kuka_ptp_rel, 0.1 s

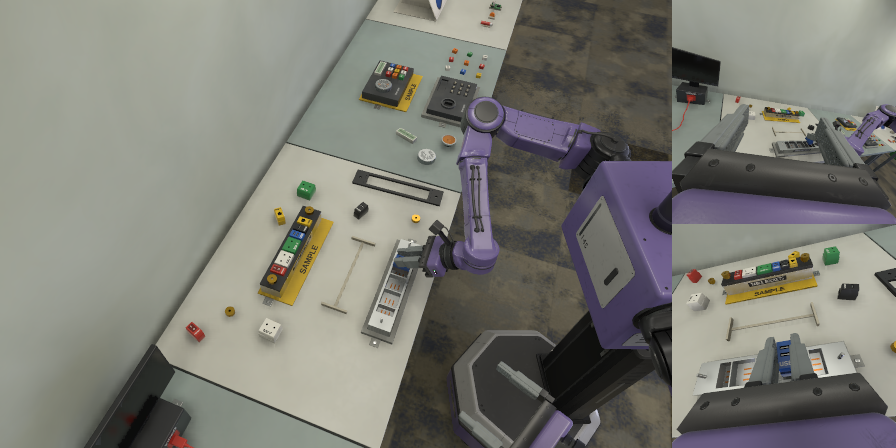R joints 98 26 64 117 -3 115 83, 530 -105 103, 78 -30 -55, -36 -93 0, 20. L joints 152 122 54 128 109 55 -41, 455 325 362, 71 -70 -7, -68 -71 19, 94. Torso joints 752. Base. Camera 705 583 1178, 0 -59 -80, -100 0 1

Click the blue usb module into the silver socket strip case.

R: PTP_REL {A1 -0.92, A2 -0.37, A3 -0.44, A4 -0.72, A5 -0.64, A6 -0.42, A7 0.63}
R: GRIP(10.7)
